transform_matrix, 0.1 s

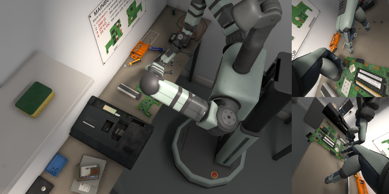R 404 -167 800, 9 15 -98, 55 82 18, 60, tips 12 -10 103, 13 89 104, 5 36 62, -9 34 56. L 452 -83 816, 0 0 -100, -64 76 0, 0, tips 18 -37 68, 15 -40 105, 5 -36 62, -9 -33 56. Base. Camera 181 649 1971, 20 -45 -87, -94 -34 -4
right matrix: -0.829 0.551 0.093 0.404 0.559 0.815 0.151 -0.167 0.007 0.177 -0.984 0.800; gripper: 0.060; thumb: 0.012 -0.010 0.103; index: 0.013 0.089 0.104; middle: 0.005 0.036 0.062; ring: -0.009 0.034 0.056
left matrix: -0.765 -0.644 -0.004 0.452 -0.644 0.765 -0.002 -0.083 0.005 0.001 -1.000 0.816; gripper: 0.000; thumb: 0.018 -0.037 0.068; index: 0.015 -0.040 0.105; middle: 0.005 -0.036 0.062; ring: -0.009 -0.033 0.056
base: 0.000 0.000 0.000

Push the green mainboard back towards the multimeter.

right matrix: -0.829 0.551 0.093 0.404 0.559 0.815 0.150 -0.166 0.007 0.177 -0.984 0.800; gripper: 0.061; thumb: 0.012 -0.011 0.104; ring: -0.009 0.034 0.055
left matrix: -0.856 -0.517 -0.005 0.446 -0.517 0.856 -0.010 -0.077 0.009 -0.006 -1.000 0.824; thumb: 0.019 -0.038 0.067; middle: 0.005 -0.036 0.063
